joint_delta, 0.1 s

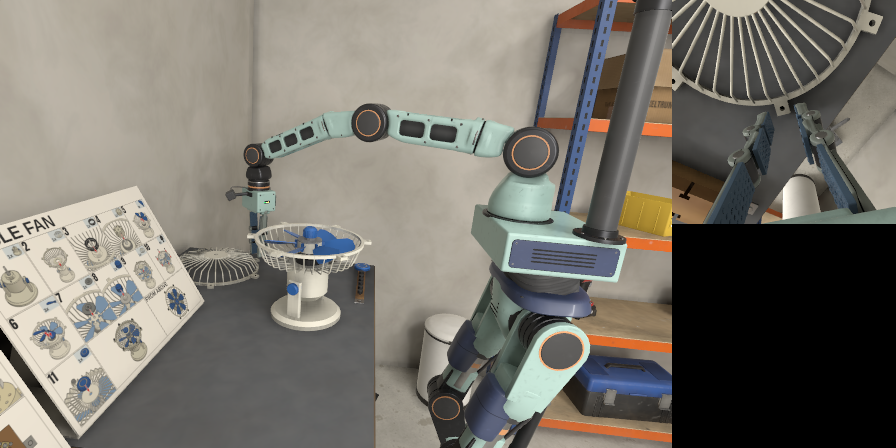R joints 17 79 -2 35 2 66 -64, 687 -210 40, -1 0 -100, 71 -70 -1, 28. Torso joints 427. Base. Camera 369 941 449, 7 -96 -26, -99 -10 7

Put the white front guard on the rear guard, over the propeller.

R500519501488500491501500 B500500500
